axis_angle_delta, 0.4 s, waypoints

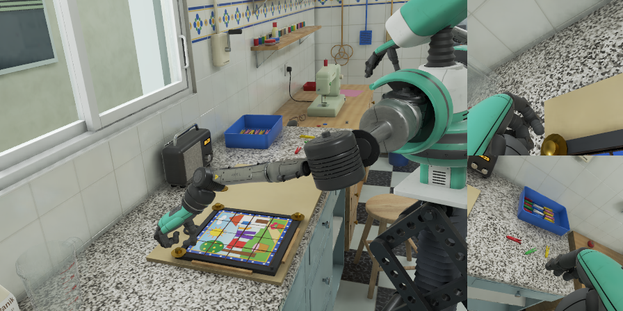R 295 -280 332, 0 -1 -100, 100 0 0, 96, tips 15 -12 123, 21 106 124, 4 106 125, -13 107 122, -28 104 102. L 428 604 41, 0 -1 -100, -76 -65 1, 15, tips 17 -25 107, 17 -68 108, 7 -43 71, -10 -40 62, -22 -39 56. Base. Camera -341 1153 638, 66 -67 -36, -73 -68 -8

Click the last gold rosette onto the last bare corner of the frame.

right position: 0.0 0.0 0.0
left position: 7.6 -14.1 1.8; rotation: 0.04 -0.03 1.00 8.1; gripper: 1.5; thumb: 0.0 0.0 0.0; index: 0.0 0.0 0.0; middle: 0.0 0.0 0.2; ring: 0.0 0.0 0.4; little: 0.0 0.0 0.3
base: 0.0 0.0 0.0
